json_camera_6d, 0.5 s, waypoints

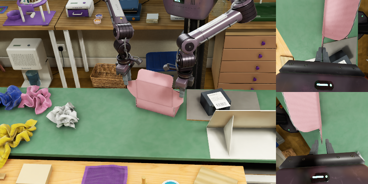R -53 -57 1659, 10 76 64, -42 62 -66, 24. L 212 12 1560, 1 73 68, 41 -62 66, 2. Base. Camera 1203, -5 -76 -65
{"right": {"position": [-0.053, -0.057, 1.659], "rotation": [0.901, 0.200, -0.384, -0.420, 0.619, -0.664], "gripper": 0.024}, "left": {"position": [0.212, 0.012, 1.560], "rotation": [-0.911, -0.277, 0.306, 0.412, -0.623, 0.665], "gripper": 0.002}, "base": [0.000, 0.000, 0.000]}

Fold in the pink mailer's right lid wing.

{"right": {"position": [-0.050, -0.061, 1.665], "rotation": [0.834, 0.278, -0.476, -0.542, 0.573, -0.615], "gripper": 0.000}, "left": {"position": [0.213, 0.008, 1.565], "rotation": [-0.957, -0.192, 0.216, 0.289, -0.639, 0.713], "gripper": 0.000}, "base": [0.000, 0.000, 0.000]}
